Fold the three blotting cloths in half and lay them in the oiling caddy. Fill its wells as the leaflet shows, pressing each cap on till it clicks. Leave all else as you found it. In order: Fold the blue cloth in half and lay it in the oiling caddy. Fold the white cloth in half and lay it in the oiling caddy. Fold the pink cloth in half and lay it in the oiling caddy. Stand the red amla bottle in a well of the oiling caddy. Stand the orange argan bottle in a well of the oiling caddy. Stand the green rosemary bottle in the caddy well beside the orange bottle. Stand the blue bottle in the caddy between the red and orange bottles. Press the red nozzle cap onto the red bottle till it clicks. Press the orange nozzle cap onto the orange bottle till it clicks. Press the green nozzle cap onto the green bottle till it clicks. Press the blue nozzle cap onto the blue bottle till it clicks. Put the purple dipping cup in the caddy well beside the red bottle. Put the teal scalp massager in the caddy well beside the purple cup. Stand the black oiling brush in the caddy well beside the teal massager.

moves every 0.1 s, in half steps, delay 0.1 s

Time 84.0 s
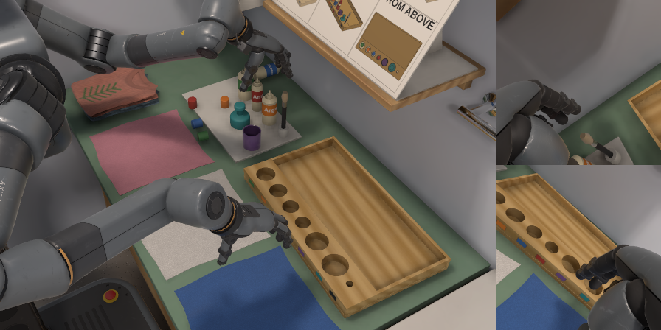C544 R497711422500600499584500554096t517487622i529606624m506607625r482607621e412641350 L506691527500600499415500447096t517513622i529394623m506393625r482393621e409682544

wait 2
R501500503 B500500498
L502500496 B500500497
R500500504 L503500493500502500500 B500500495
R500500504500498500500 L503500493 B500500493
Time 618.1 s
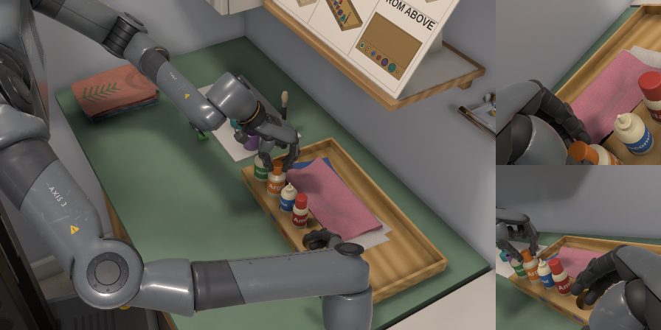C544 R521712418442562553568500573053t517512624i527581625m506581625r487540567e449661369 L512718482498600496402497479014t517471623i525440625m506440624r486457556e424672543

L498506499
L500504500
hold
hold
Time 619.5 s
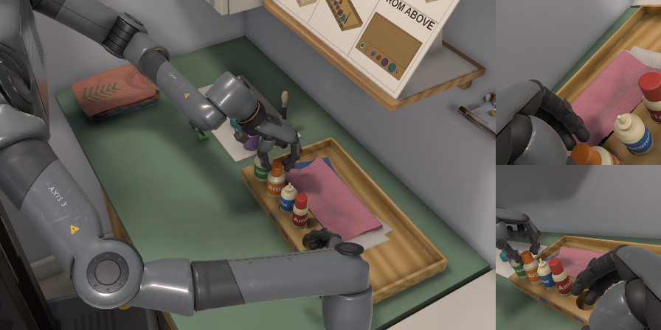C544 R521712418442562553568500573053t517512624i527581625m506581625r487540567e449661369 L512718482498600496402497479026t516476623i525435625m506433625r486457557e424672543

L480470511499486493500t500499500r500501505
L472488516498480488500r500500504
L457498519496478488500
L445500518496476488500e456522523
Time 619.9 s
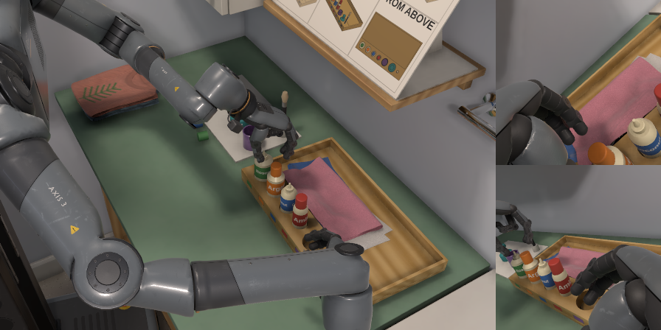C544 R521712418442562553568500573053t517512624i527581625m506581625r487540567e449661369 L509711484503600495404501471040t516482623i526426625m506426625r487460565e421674546

L433502522497476486500
L423502524497478486500
L411502528498478488500
L406502528498478488500
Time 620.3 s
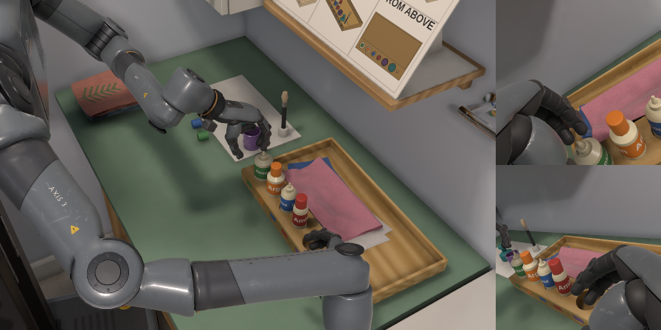C544 R521712418442562553568500573053t517512624i527581625m506581625r487540567e449661369 L494711489516598493413511452038t517481624i526426625m506426625r487460566e409679551

L441502517499486493500e456508518
L481502505
hold
hold
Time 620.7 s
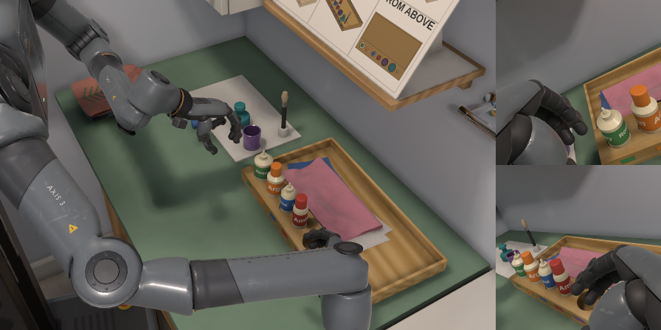C544 R521712418442562553568500573053t517512624i527581625m506581625r487540567e449661369 L482711493523597494420515443038t516481624i526426625m506426625r487460566e399682555

hold
hold
hold
L497500501
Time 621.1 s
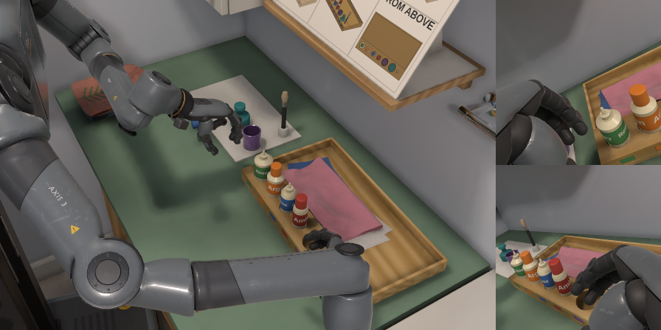C544 R521712418442562553568500573053t517512624i527581625m506581625r487540567e449661369 L482711493522597494419515443038t516481624i526426625m506426625r487460566e399682555

hold
hold
hold
L501500503500498500500
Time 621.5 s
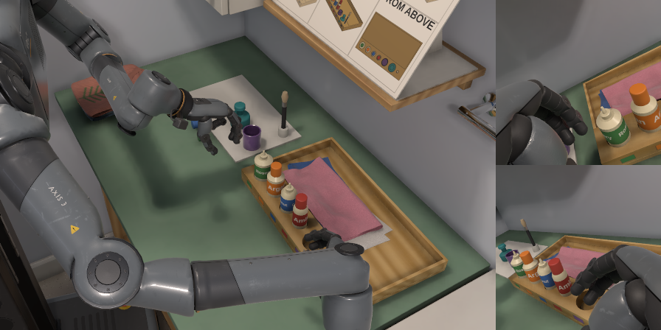C544 R521712418442562553568500573053t517512624i527581625m506581625r487540567e449661369 L482711493522597494419515443038t516481624i526426625m506426625r487460566e399682555

L503502508495492496500
L507508516489478489500e476518486
L505516530485462483500e459528472
L501524546481450477500e444534464
